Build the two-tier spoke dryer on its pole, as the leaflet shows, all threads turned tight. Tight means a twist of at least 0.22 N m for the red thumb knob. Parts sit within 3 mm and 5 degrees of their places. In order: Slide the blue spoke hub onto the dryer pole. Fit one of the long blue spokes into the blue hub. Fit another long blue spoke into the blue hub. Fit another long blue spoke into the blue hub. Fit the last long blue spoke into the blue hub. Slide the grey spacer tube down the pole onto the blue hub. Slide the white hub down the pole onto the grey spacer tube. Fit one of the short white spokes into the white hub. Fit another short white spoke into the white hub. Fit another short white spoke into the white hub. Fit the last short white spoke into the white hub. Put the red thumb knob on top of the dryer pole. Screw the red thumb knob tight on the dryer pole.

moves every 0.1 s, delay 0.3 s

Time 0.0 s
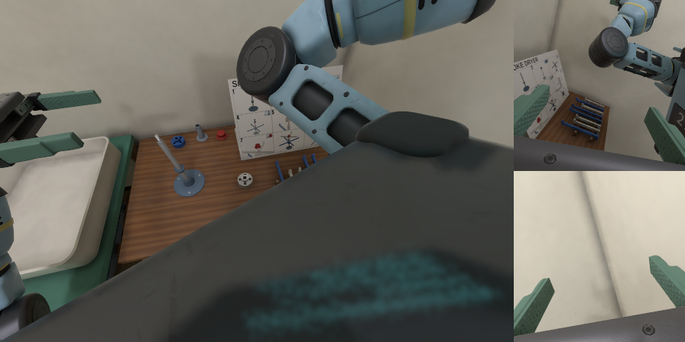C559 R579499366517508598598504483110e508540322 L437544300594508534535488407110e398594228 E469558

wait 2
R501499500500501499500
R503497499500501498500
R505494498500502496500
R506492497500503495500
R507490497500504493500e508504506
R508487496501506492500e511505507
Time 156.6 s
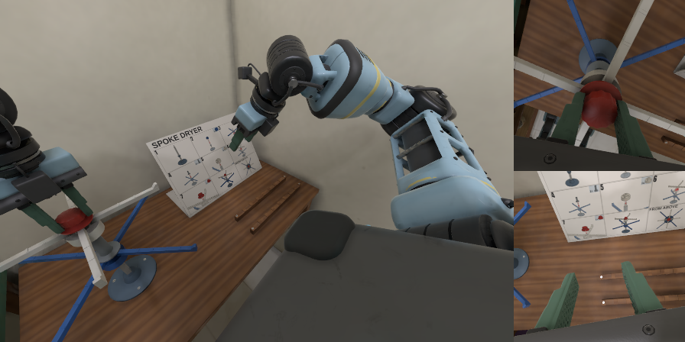C538 R489556351455584531558501581050e587535342 L412570299500600500558500581034e410523223 E450538

L500499501500556500500
L500499501500556500500
L501499501500555500500
L501499501500555500500
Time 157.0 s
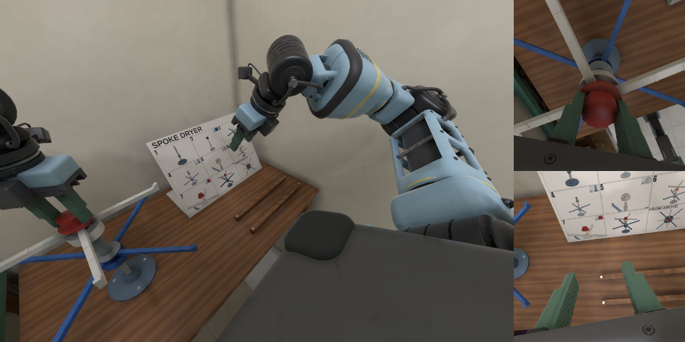C538 R489556351455584531558501581050e587535342 L412570299500600500599500512034e409525223 E450538

L501499501500556500500
L501499501500556500500
L501499501500556500500
L501499501500556500500
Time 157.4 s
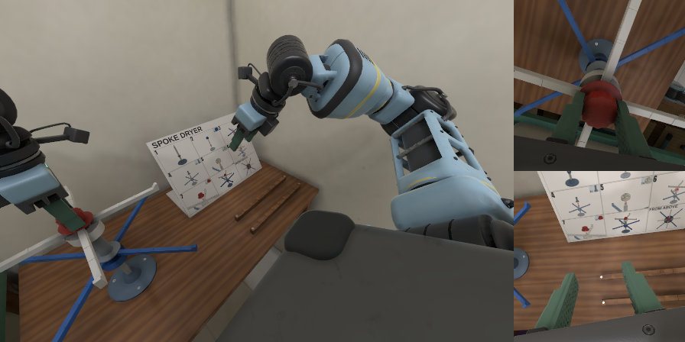C538 R489556351455584531558501581050e587535342 L412570299500600500568500427034e409528223 E450538

L501499501500556500500
L501499501500556500500
L501499501500556500500
L501498501500555500500
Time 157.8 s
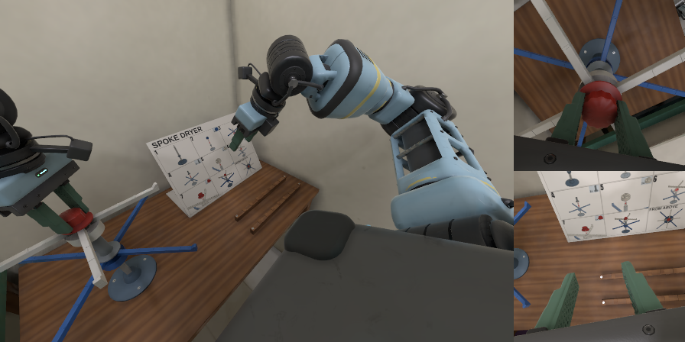C538 R489556351455584531558501581050e587535342 L412570299500600500490500400034e409529224 E450538

L501498501500555500500e501497499
L501498501500556500500
L501498501500552500500
L501498501500532500500
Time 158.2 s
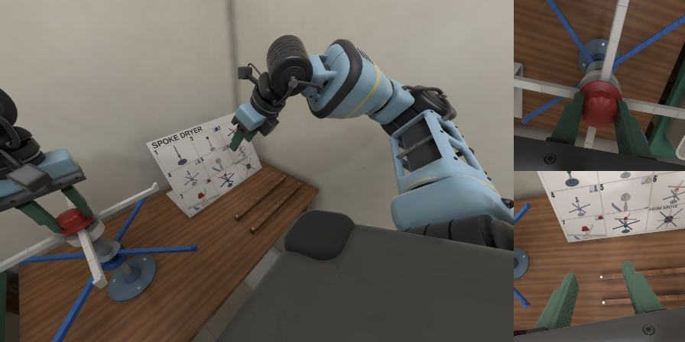C538 R489556351455584531558501581050e587535342 L412570299500600500426500432034e409530224 E450538

L501498501500512500500
hold
hold
L501498501500495500512
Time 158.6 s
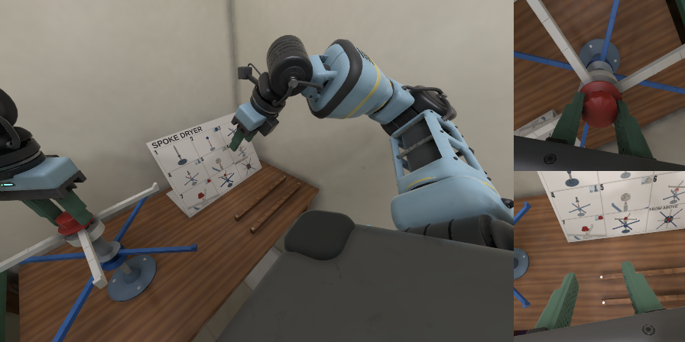C538 R489556351455584531558501581050e587535342 L412571299500600500400500496034e409530224 E450538

L501498501500487500500
L500499500500469500500
L499501500500453500500
L499500500500446500500
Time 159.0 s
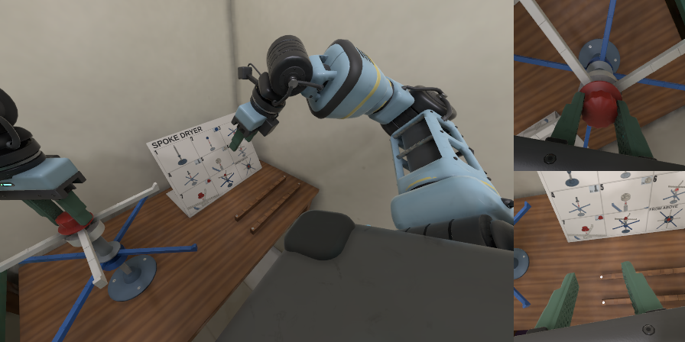C538 R489556351455584531558501581050e587535342 L412570299500600500400500492046e409530224 E450538

L500500500500445500500
L501500500500444500500
L500500500500444500500
L500500500500445500500
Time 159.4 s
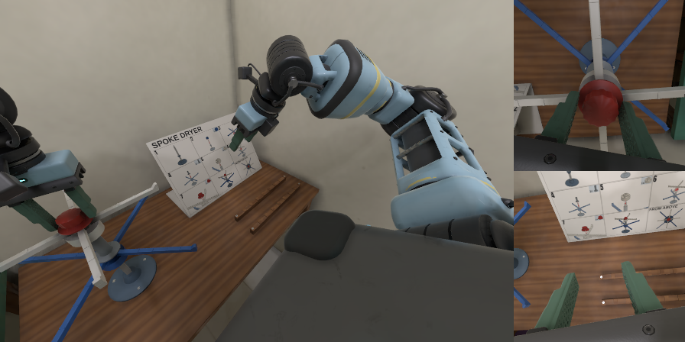C538 R489556351455584531558501581050e587535342 L412570299500600500428500430046e409529224 E450538

L500500500500445500500
L500500499500445500500
L500500499500444500500e501492500
L500500500500444500500
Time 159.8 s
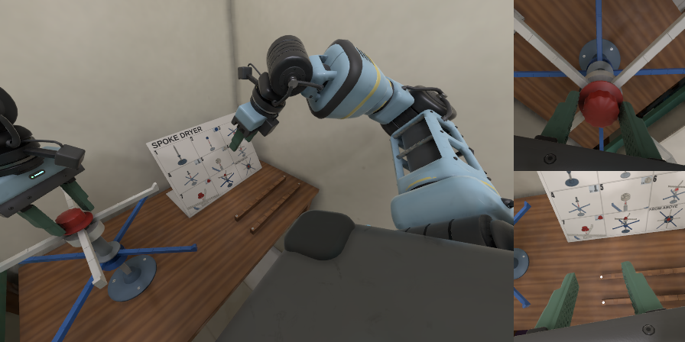C538 R489556351455584531558501581050e587535342 L412570299500600500504500400046e409529224 E450538

L500500500500445500500
L500500500500444500500
L500500500500444500500
L500500500500445500500
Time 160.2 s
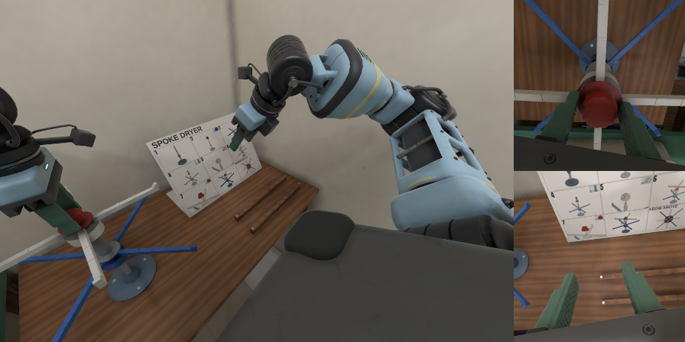C538 R489556351455584531558501581050e587535342 L412570299501600500577499436046e409526223 E450538

L500500500500445500500
L500500500500444500500
L500500500500444500500
L500500500500445500500
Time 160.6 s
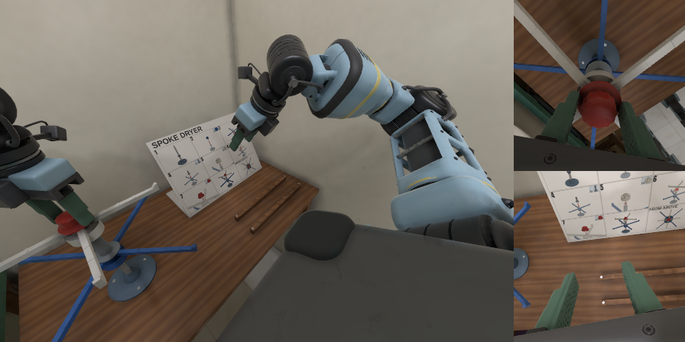C538 R489556351455584531558501581050e587535342 L412570299501600500600499504046e410525223 E450538

L500500500500445500500
L500500500500444500500e502493500
L500500500499444500500
L500499500500445500500
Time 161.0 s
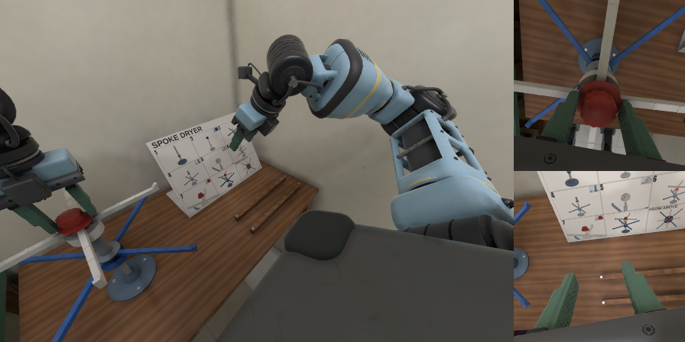C538 R489556351455584531558501581050e587535342 L412570299501600500556499583046e410523223 E450538

L500500500500445500500
L499500500500444500500
L500500500500444500500e504491501
L500500500500445500500
